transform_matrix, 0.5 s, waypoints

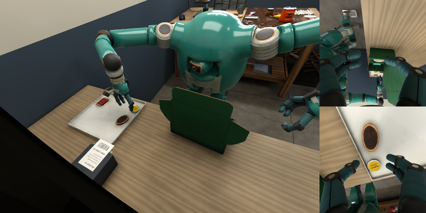R 462 -287 75, -1 1 -100, -27 -96 0, 62, tips 0 -40 145, 12 39 146, -12 39 146. L 363 347 143, -1 -50 -86, 100 -1 0, 49, tips 0 34 130, 12 -32 130, -12 -32 130. Base. Camera 872 164 576, -63 -39 -67, -46 88 -8
right matrix: 0.962 -0.274 -0.010 0.462 -0.274 -0.962 0.007 -0.287 -0.012 -0.004 -1.000 0.075; gripper: 0.062; thumb: 0.000 -0.040 0.145; index: 0.012 0.039 0.146; middle: -0.012 0.039 0.146
left matrix: 0.012 1.000 -0.006 0.363 0.864 -0.014 -0.503 0.347 -0.503 0.001 -0.865 0.143; gripper: 0.049; thumb: 0.000 0.034 0.130; index: 0.012 -0.032 0.130; middle: -0.012 -0.032 0.130
base: 0.000 0.000 0.000

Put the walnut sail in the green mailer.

right matrix: 0.941 -0.337 -0.005 0.506 -0.337 -0.942 0.005 -0.297 -0.006 -0.003 -1.000 0.037; gripper: 0.063; thumb: 0.000 -0.041 0.145; index: 0.012 0.040 0.146; middle: -0.012 0.040 0.146
left thumb: 0.000 0.033 0.130
